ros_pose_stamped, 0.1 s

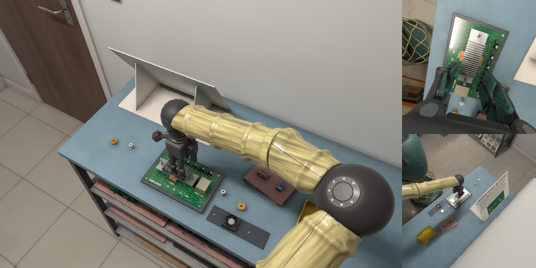R 668 -105 104, -1 -1 -100, 95 -30 0, 56. Base. Camera 129 -306 997, 59 15 -79, 22 -98 -3
pose: {position: {x: 0.6685, y: -0.1050, z: 0.1044}, orientation: {x: 0.805, y: 0.593, z: -0.006, w: 0.003}}
gripper: {position: 0.0565}
base: {forward: 0.0000, left: 0.0000, turn_left: 0.000}

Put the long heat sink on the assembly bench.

pose: {position: {x: 0.6738, y: -0.0802, z: 0.1008}, orientation: {x: 0.805, y: 0.593, z: -0.003, w: 0.002}}
